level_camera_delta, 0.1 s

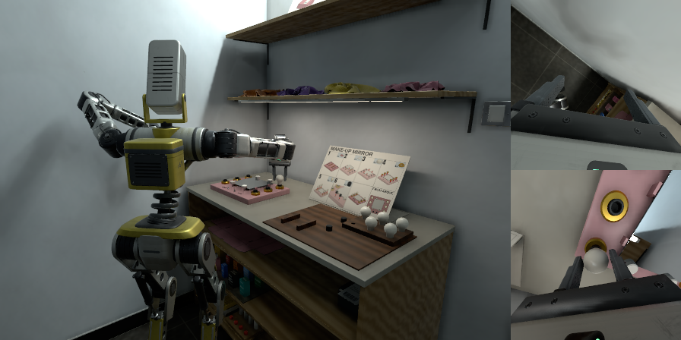R 129 409 1562, 0 100 0, -96 0 27, 48. L -566 325 1504, -30 94 16, 47 0 88, 110. Base. Camera 493, 0 22 97, 100 1 0

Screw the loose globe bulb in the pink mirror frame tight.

R500500500500488500496 B500500500
